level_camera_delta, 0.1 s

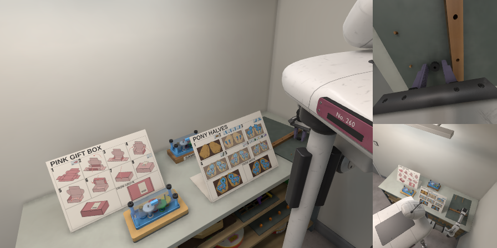R 611 706 1055, 0 100 0, -56 0 83, 35. Base. Camera 730, -4 46 89, 100 9 0

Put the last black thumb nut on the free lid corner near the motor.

R500500500500499500465 B500500500
